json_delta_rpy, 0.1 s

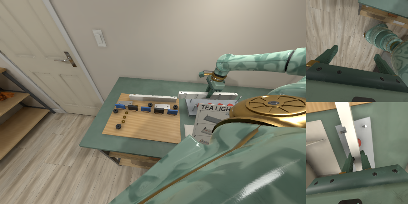R 259 -602 1012, 1 1 -100, 78 -63 0, 22. L 344 290 1197, 0 0 -100, -70 -72 0, 110. Base. Head -37 49. Camera 100 -48 1465, 53 -40 -75, -60 -80 0

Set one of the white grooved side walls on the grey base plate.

{"right": {"position": {"x": -6.8, "y": -22.6, "z": -1.1}, "grip": 0.00}}
